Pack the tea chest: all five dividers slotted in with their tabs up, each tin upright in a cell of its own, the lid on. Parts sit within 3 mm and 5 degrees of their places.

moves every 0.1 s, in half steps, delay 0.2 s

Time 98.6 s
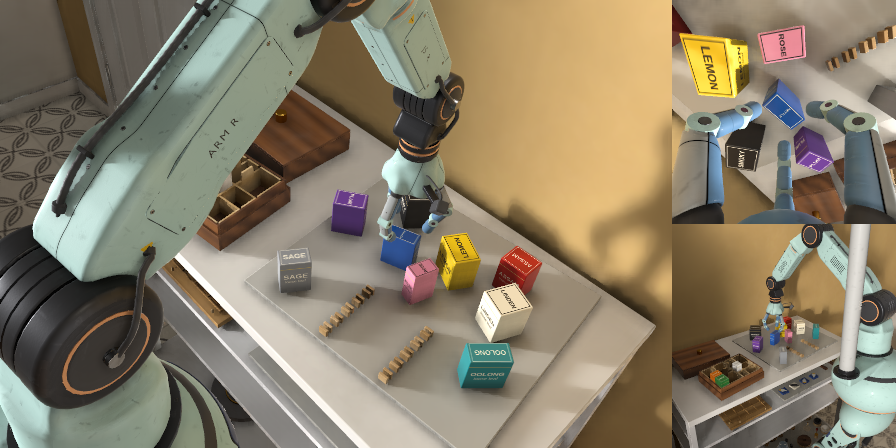C545 R536681433500600500402500519058t500463646i532518646m468519646e497553387

B498533500
B498530500
B499526500
B499522500
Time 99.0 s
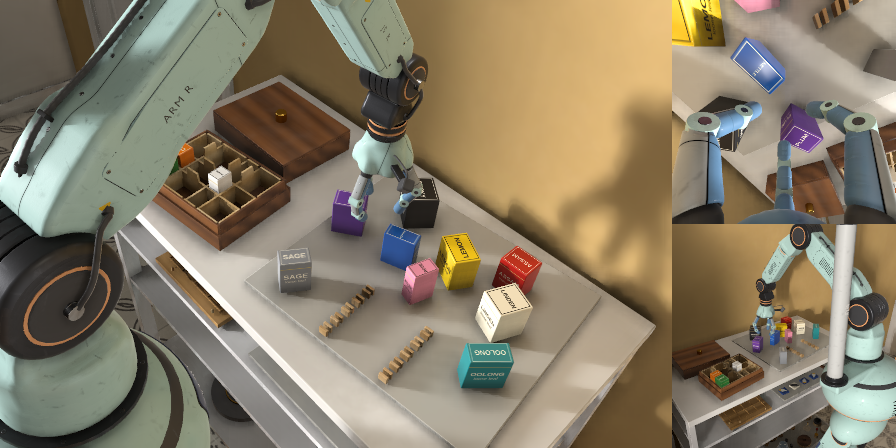C545 R525681444500600500402500519058t500463646i532518646m468519646e486553398

B499517500
B500511500
B500505500
hold
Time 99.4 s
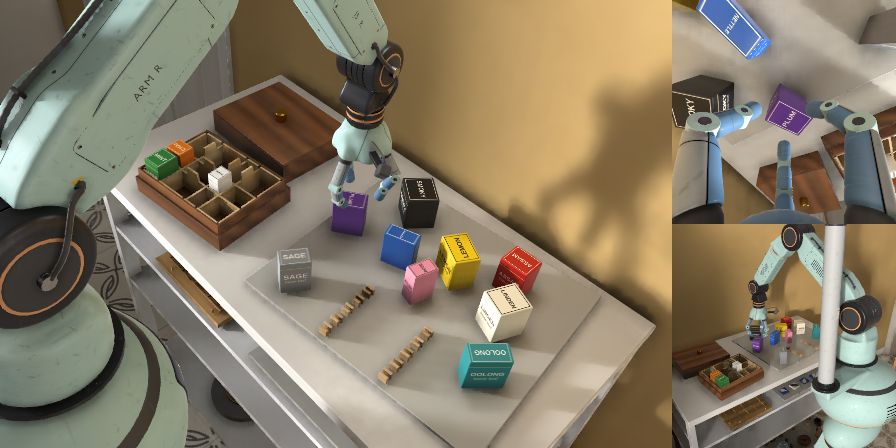C545 R517681451500600500402500519058t500463646i532518646m468519646e479553405

hold
hold
hold
R499514502
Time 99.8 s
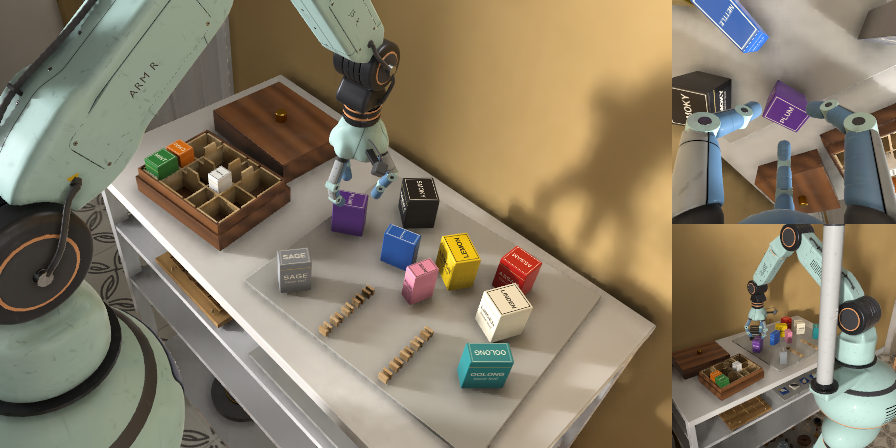C545 R517681451500600500402500519058t500463646i532518646m468519646e478553406

R499528502
R500528500
R502522501t500504500i496498500m504498500
R502514501
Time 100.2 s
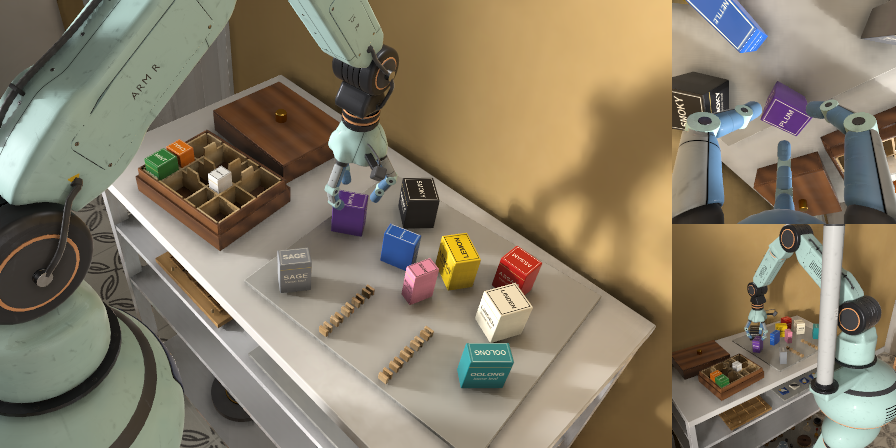C545 R516684451500600500402500519058t500463646i532518646m468519646e479555407

R500506500t500504500i496498500m504498500
R500502500t500504500i496498500m503498500
Rt500504500i496498500m503498500
Rt500504500i496498500m503498500
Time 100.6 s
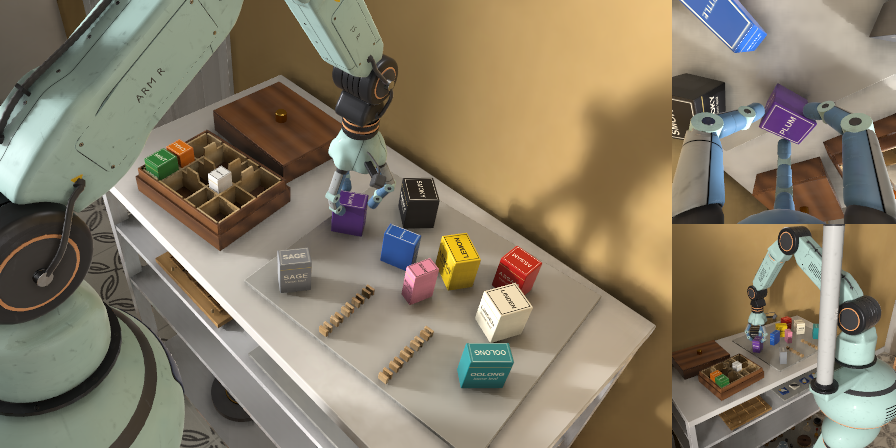C545 R517688451500600500402500519050t500467646i529516646m472517646e480557408

Rt500499500i499500500m504498500
Rt500502499i496498498m504498499
Rt500507498i489494496m510494497
R500496500t500513496i483490493m515491493
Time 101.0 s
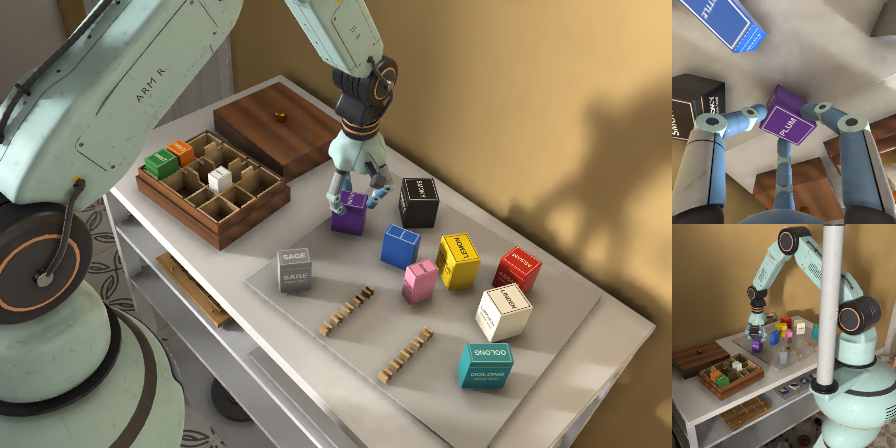C545 R517688451500600500402500519046t500469646i527515647m474515647e480558408

R498478499m516491493
R497456501m516492493
R491436505500494500500i484492494m516493494
R481424509500486500500
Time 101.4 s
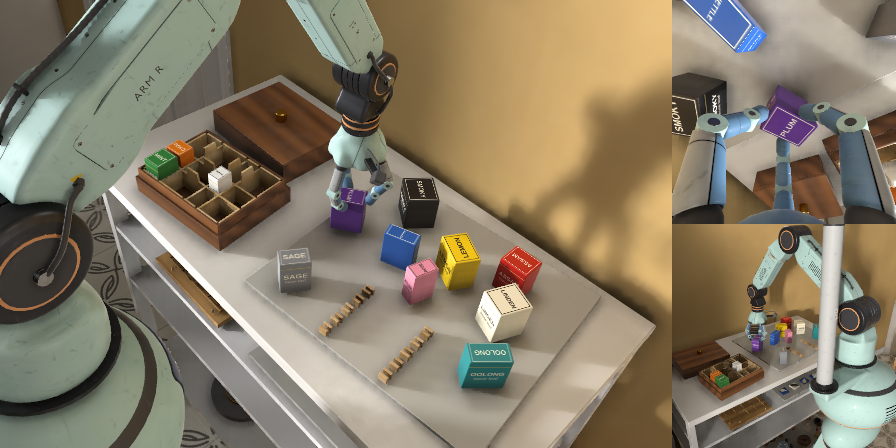C545 R517684451500600500402500519041t500472646i525513646m475513646e480556408

R459424523500476500500i483493493m516494494
R435436537500468500500
R417460548498462499500
R408486555497460501500
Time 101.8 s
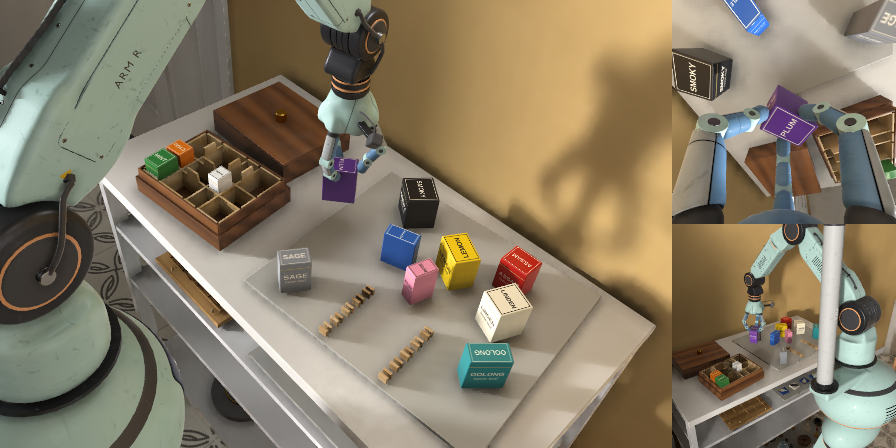C545 R510669455500600501400500506040t500472646i525513646m475513646e473547404

R402498557499458502500
R402500557500456500500
R402500557500454500500
R401500559499454502500
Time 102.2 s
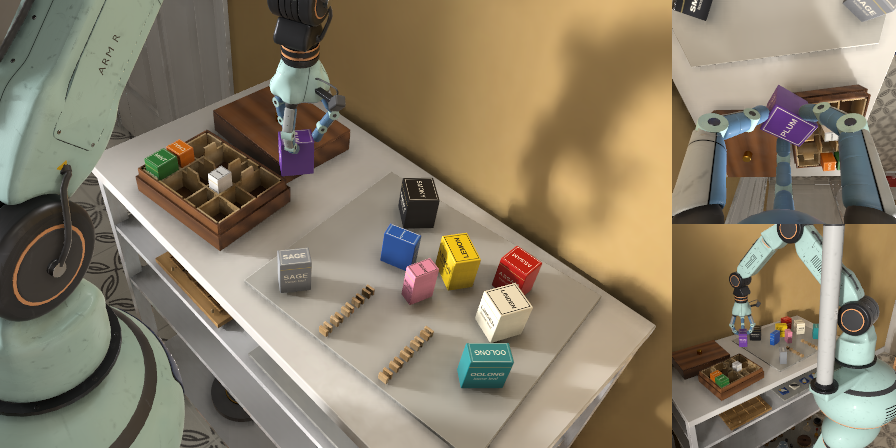C545 R492665466501600500402501479040t500472646i525514646m475513646e462544408

R404500558501456503500
R405500556502458501500
R407498557500462500500i483494493m516495494
R410500554499466502500
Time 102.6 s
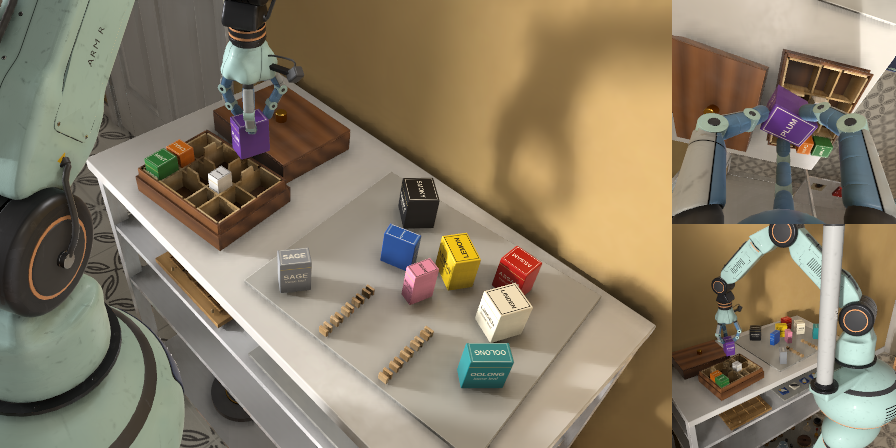C545 R468665480501600500417500444040t500472646i525514646m475513646e452546414

R421504546501474503500
R433508538502480501500
R455516528502488501500
R473522516
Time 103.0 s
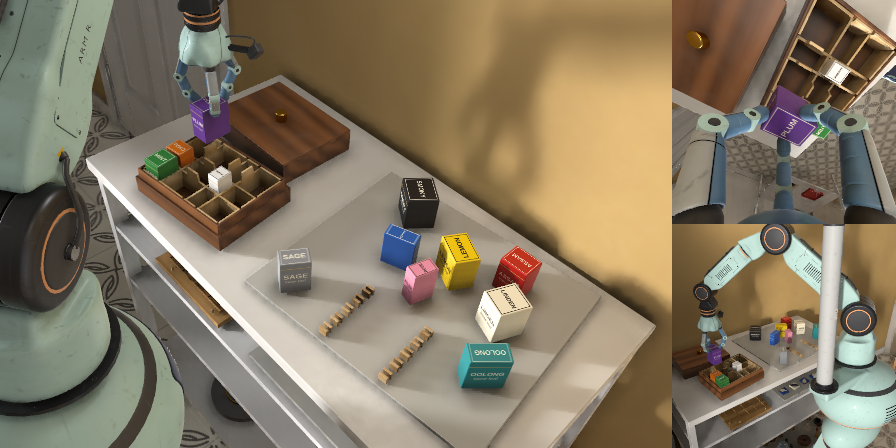C545 R450666491501600499433500426040t500473645i525514646m475514646e442550421

R488516508
R497504503500500500500
Ri482494493m517496494
hold
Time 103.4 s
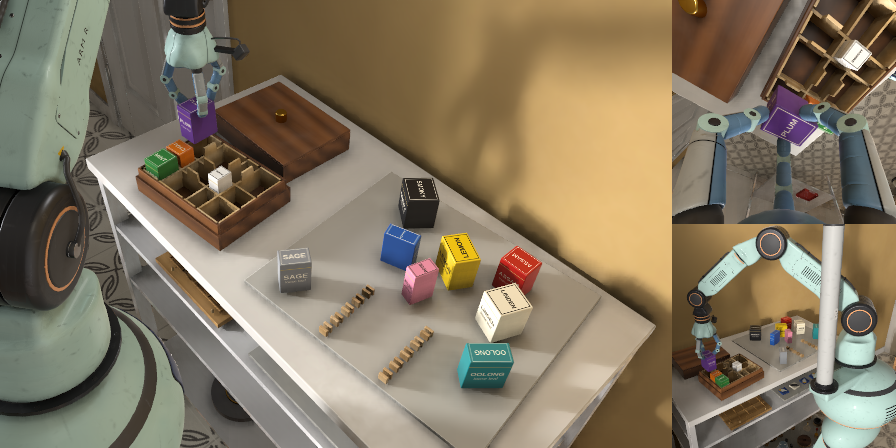C545 R444670494501600500436500424040t500473645i525514646m475514646e439554424

R500502500
R502510501
R503518503499498502500
R503522503
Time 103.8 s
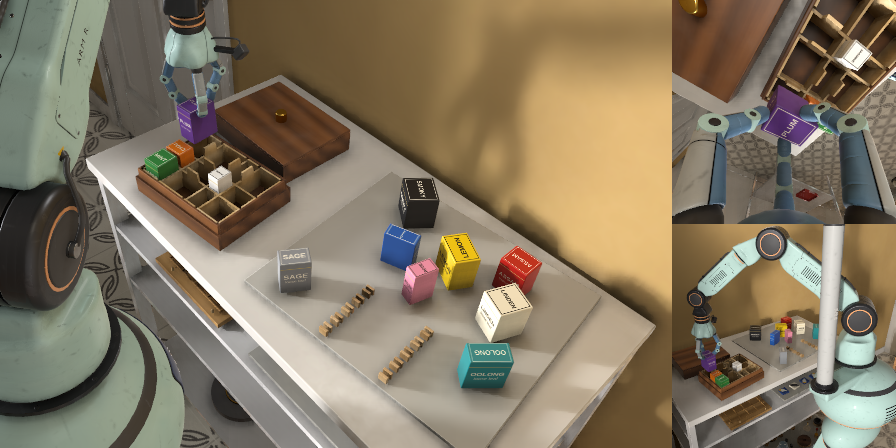C545 R444670494501600500436500423040t500473645i525514646m475515646e439554424

R502522501
R502520501
R501522498
R500526500
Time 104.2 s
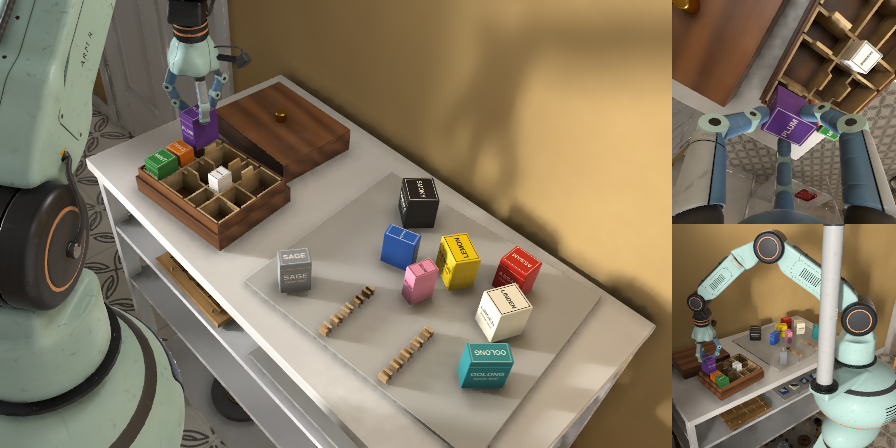C545 R445675494500600499436499423040t500473645i525514646m475515646e439557426

R500528500
R500532500
R500534500
R502534501t500508497i482495493m518495493
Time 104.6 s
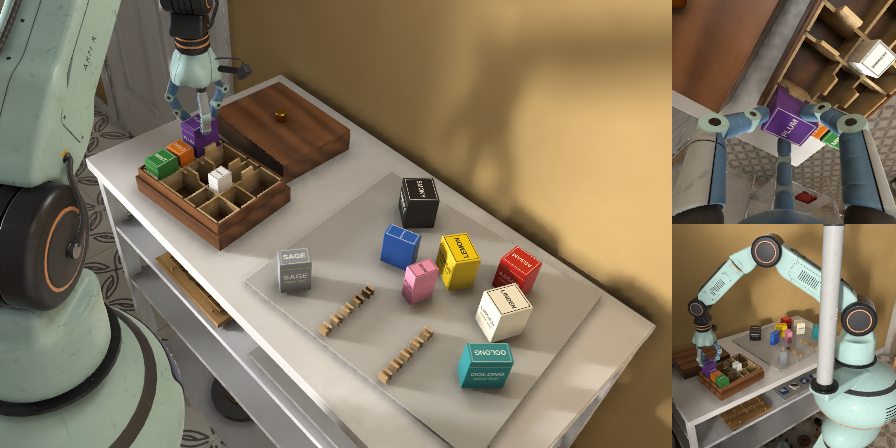C545 R445680494500600499436499423040t500473645i525514646m475515646e440560428

R500530500
R500518500
hold
hold
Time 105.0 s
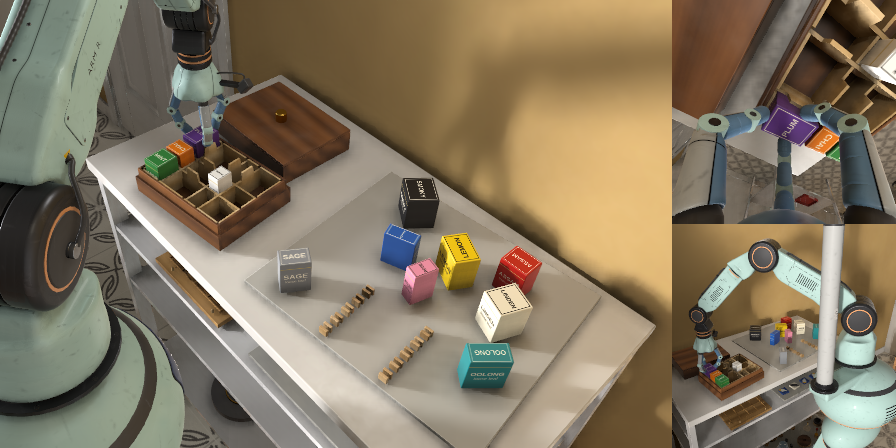C545 R445687494500600499436499423040t500473645i525515646m475515646e440564431

Rt500505498i486496495m513496495
Rt500502500i495499499m505499499
Rt500499500i501500500m499500500
Rt500497500i503501500m498501500
Rt500496500i503502500m497502500
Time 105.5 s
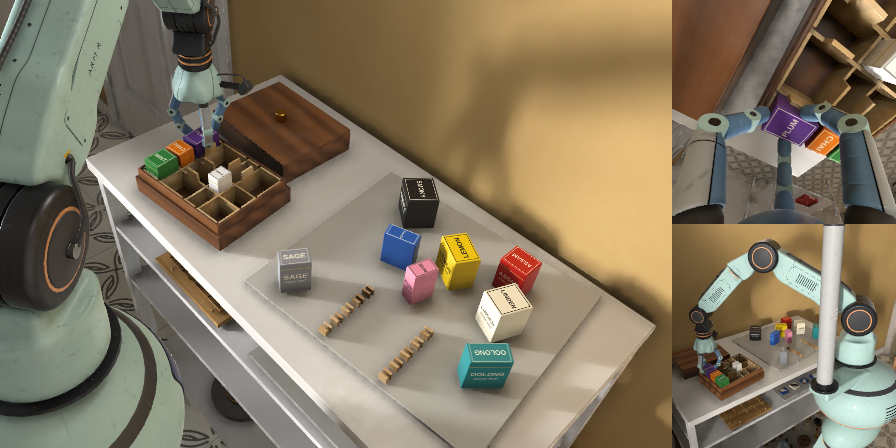C545 R445688494500600499436499423041t500473645i525515646m475515646e440565431

hold
hold
Rt500499500i501501500
hold
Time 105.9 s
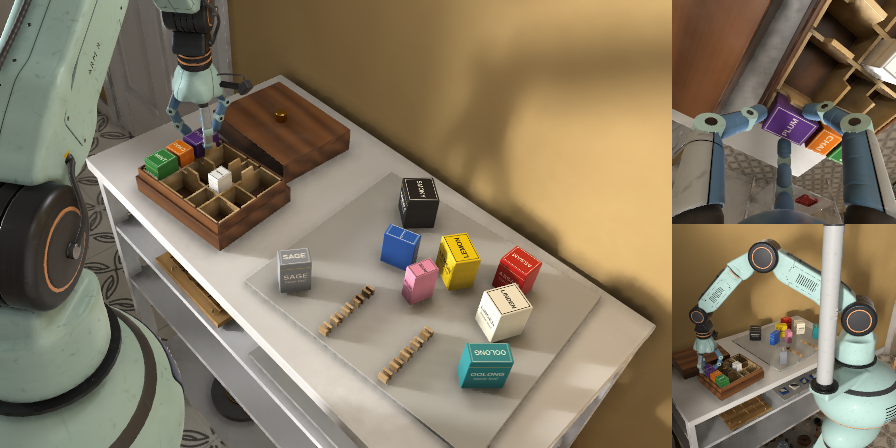C545 R445688494500600499436499423049t500469646i529517646m472517646e440565431

hold
R502474495i500499500
R509450484500502500500t500499501
R528452456500510500500t500498501
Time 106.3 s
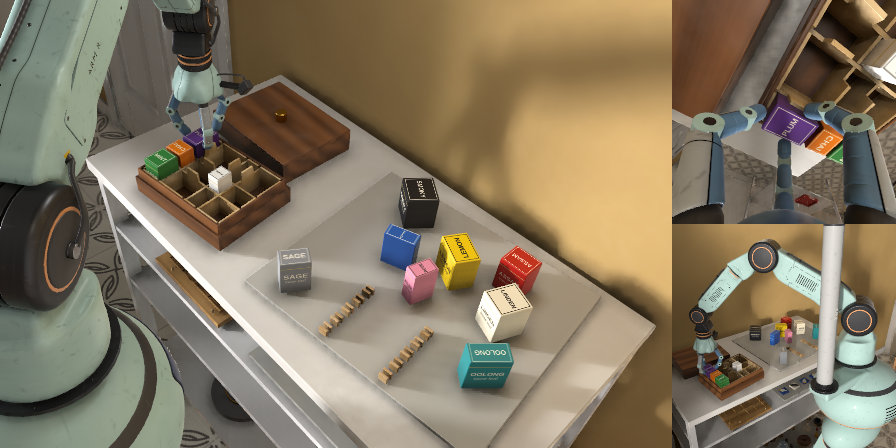C545 R445687494500600499436499423050t500468646i529517646m471517646e440565431

R546470426500516500500
R556484409500520500500
R561494402500524500500
R563500399498528499500
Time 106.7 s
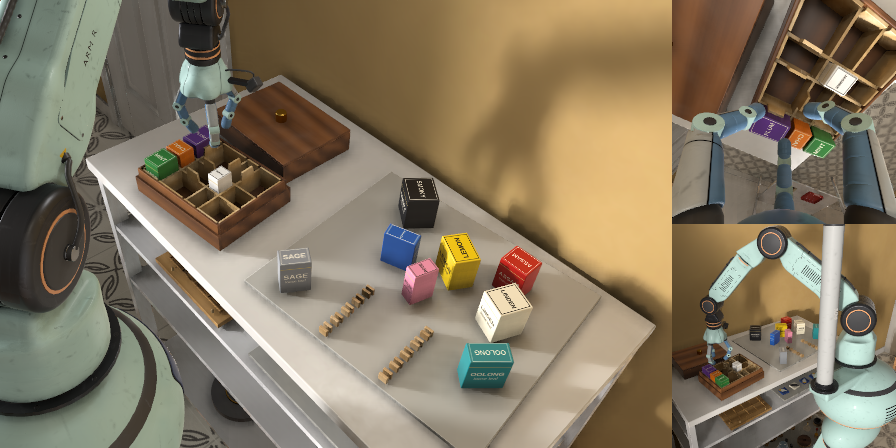C545 R452678483500600500430500429051t500467647i529517646m471517646e443554423

R564502397498530499500
R564502397498530499500
R564500397498530499500
R565500400500530500500
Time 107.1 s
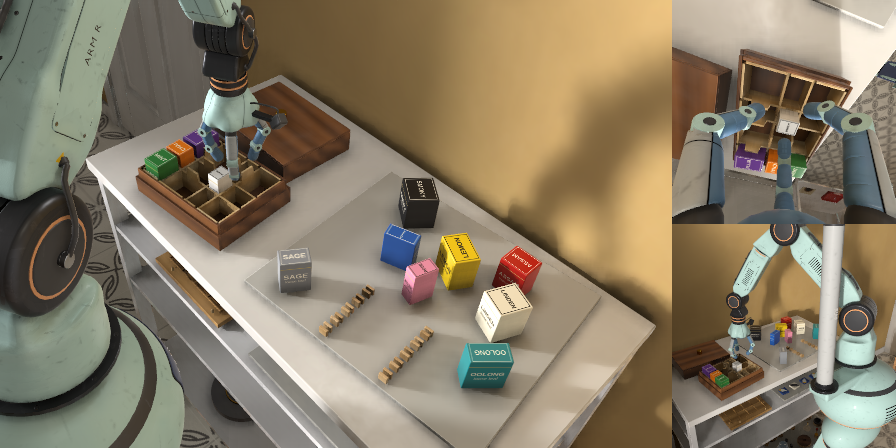C545 R466678460500600500416500445051t500467647i529517646m471517646e451544413

R565500400500530500500
R563500399498526499500m499500500
R561500402498524499500
R554502413498520499500
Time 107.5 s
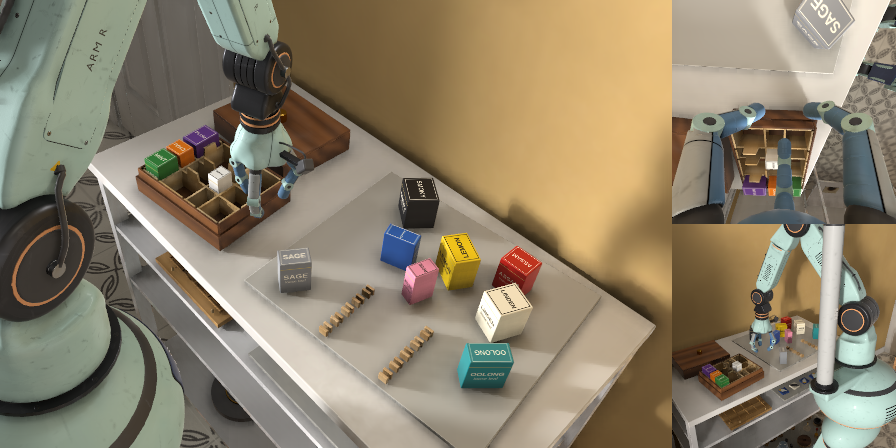C545 R480678438500600501406500465051t500467647i529516646m471517646e460538402

R547506425498516499500
R534514447498512499500
R522518466498508499500
R512512483
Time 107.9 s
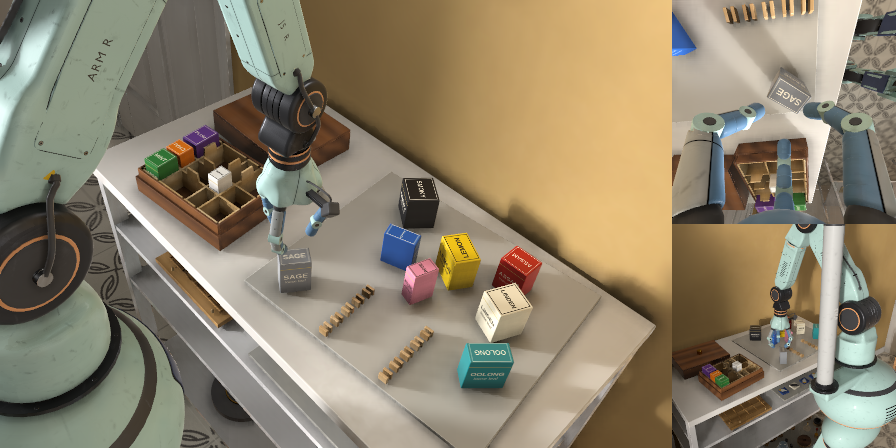C545 R491679420499600501402500479051t500467647i529516646m471517646e467536393

hold
R500500500
hold
R500504500
